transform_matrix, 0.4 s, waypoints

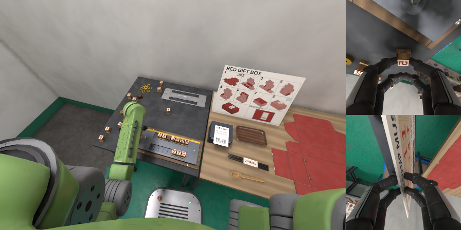R -18 -672 1117, -10 -36 -93, 98 14 -16, 0, tips 18 -7 146, 18 7 146, -18 7 146, -18 -6 146. L 370 312 863, -14 38 -91, -93 -36 0, 18, tips 18 17 147, 18 -18 147, -18 -6 143, -18 6 143. Base. Head 8 55. Camera 102 8 1542, 57 8 -82, 14 -99 0
right matrix: -0.182 0.978 -0.099 -0.018 0.923 0.136 -0.359 -0.672 -0.338 -0.157 -0.928 1.117; gripper: 0.000; thumb: 0.018 -0.007 0.146; index: 0.018 0.007 0.146; middle: -0.018 0.007 0.146; ring: -0.018 -0.006 0.146
left matrix: 0.328 -0.934 -0.144 0.370 -0.853 -0.358 0.380 0.312 -0.406 -0.002 -0.914 0.863; gripper: 0.018; thumb: 0.018 0.017 0.147; index: 0.018 -0.018 0.147; middle: -0.018 -0.006 0.143; ring: -0.018 0.006 0.143
base: 0.000 0.000 0.000
head: 0.140 0.959

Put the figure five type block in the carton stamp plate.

right matrix: -0.184 0.977 -0.105 -0.018 0.923 0.135 -0.361 -0.672 -0.339 -0.163 -0.926 1.119; gripper: 0.001; thumb: 0.018 0.018 0.130; index: 0.018 -0.028 0.122; middle: -0.017 -0.027 0.124; ring: -0.017 0.031 0.118
left matrix: 0.268 -0.959 -0.092 0.380 -0.899 -0.283 0.335 0.292 -0.347 -0.007 -0.938 0.914; gripper: 0.004; thumb: 0.018 0.002 0.141; index: 0.018 0.004 0.138; middle: -0.018 0.003 0.138; ring: -0.018 -0.002 0.139
